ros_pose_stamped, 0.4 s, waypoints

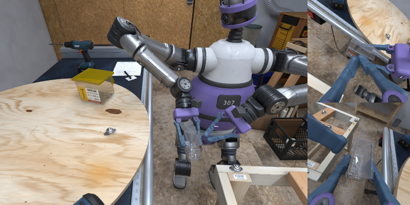R 493 -240 102, 81 14 -57, 17 -99 0, 38. L 501 -187 142, 14 -78 -62, -62 -55 56, 0. Camera 923 -345 557, -83 -4 -56, -5 100 -1
right_pose: {position: {x: 0.4931, y: -0.2400, z: 0.1024}, orientation: {x: -0.884, y: -0.075, z: -0.460, w: 0.039}}
right_gripper: {position: 0.0383}
left_pose: {position: {x: 0.5009, y: -0.1866, z: 0.1416}, orientation: {x: 0.857, y: -0.271, z: 0.204, w: 0.389}}
left_gripper: {position: 0.0000}

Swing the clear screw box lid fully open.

right_pose: {position: {x: 0.4931, y: -0.2400, z: 0.1025}, orientation: {x: -0.884, y: -0.075, z: -0.460, w: 0.039}}
right_gripper: {position: 0.0291}
left_pose: {position: {x: 0.5037, y: -0.2070, z: 0.1483}, orientation: {x: 0.857, y: -0.270, z: 0.204, w: 0.389}}
left_gripper: {position: 0.0004}
